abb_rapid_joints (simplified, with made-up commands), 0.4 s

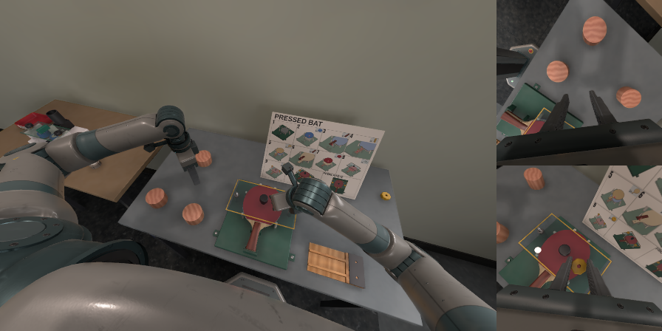R joints 36 20 -64 132 26 -105 -133, 458 2 961, 38 24 -89, 54 -84 0, 35. L joints 42 62 -51 128 71 -98 14, 446 338 988, 0 -1 -100, 69 72 0, 51. Torso joints 842. Base. Camera 126 23 1565, 59 18 -79, 29 -96 0
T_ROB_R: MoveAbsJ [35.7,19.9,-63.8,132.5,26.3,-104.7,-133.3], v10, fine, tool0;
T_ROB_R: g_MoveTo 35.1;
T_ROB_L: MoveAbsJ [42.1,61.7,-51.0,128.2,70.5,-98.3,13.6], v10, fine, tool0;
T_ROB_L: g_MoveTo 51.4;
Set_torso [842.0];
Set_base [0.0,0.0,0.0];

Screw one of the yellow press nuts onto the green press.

T_ROB_R: MoveAbsJ [37.8,8.1,-71.2,122.8,24.7,-100.7,-138.0], v300, fine, tool0;
T_ROB_R: g_MoveTo 25.1;
T_ROB_L: MoveAbsJ [42.2,61.7,-50.9,128.2,70.7,-98.3,13.7], v10, fine, tool0;
Set_torso [840.9];
Set_base [0.2,0.2,0.0];
